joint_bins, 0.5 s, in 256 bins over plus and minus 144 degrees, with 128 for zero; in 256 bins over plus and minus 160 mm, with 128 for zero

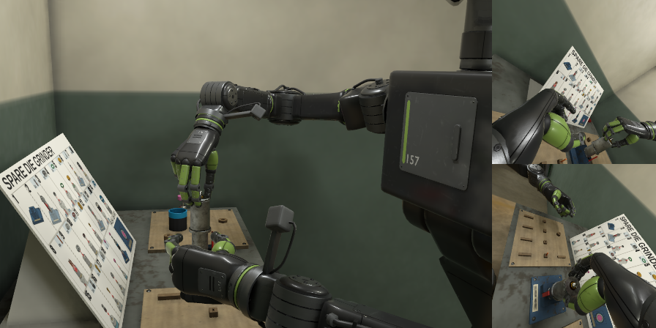R joints 69 75 -63 117 91 -62 -5, 434 -265 155, -1 -1 -100, 71 71 -1, 32, tips 16 22 124, 24 69 125, 6 69 125, -10 42 57, -22 41 51. L joints 38 34 -52 97 123 -18 17, 499 -25 162, -18 -98 0, -98 18 0, 25, tips 15 -19 124, 15 -74 125, 7 -43 74, -10 -40 66, -21 -39 59. Torso joints 441. Base. Camera 651 616 415, -33 -92 -20, -94 33 2

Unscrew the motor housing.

131 114 129 106 148 102 73 46 128 128 128 128 128 128 128 127 128 128 128 128 128 128 128 128 128 128 128 128 128 128 65 128 128 128 128 128 128 128 128 128 128 128 128 128 128 128 129 128 128 128
